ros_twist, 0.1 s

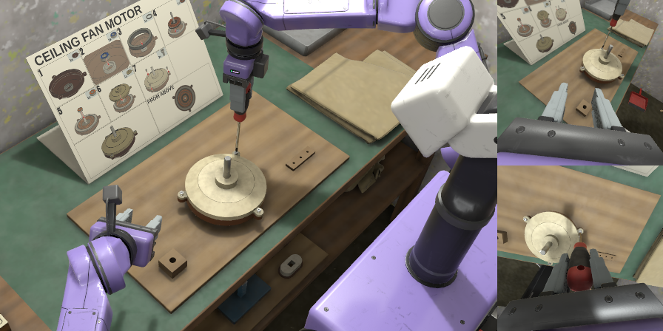R 557 -202 1047, -3 -1 -100, 38 -92 -1, 33. L 482 133 1027, 40 -73 -56, -88 -48 1, 42. Base. Camera -27 532 1924, 39 -53 -75, -74 -66 8

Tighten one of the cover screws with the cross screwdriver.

right_twist: {linear: {x: -0.001, y: 0.001, z: 0.000}, angular: {x: 0.00, y: 0.00, z: 2.14}}
right_gripper: {position: 0.000}
left_twist: {linear: {x: 0.000, y: 0.000, z: 0.000}, angular: {x: 0.00, y: 0.00, z: 0.00}}
left_gripper: {position: 0.042}
cmd_vel: {linear: {x: 0.000, y: 0.000}, angular: {z: 0.00}}
